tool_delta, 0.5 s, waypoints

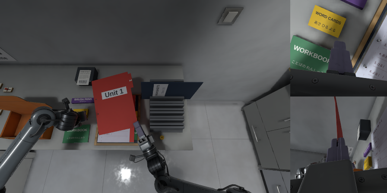R -42 676 152, -45 -14 88, 15 96 24, 1. L -353 738 211, -16 92 35, 96 7 26, 0. Base. Head 0 66. Camera 844, 0 91 41, 100 0 0

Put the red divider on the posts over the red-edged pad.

R435565454476520519499 L500500500500500500501 B500500500
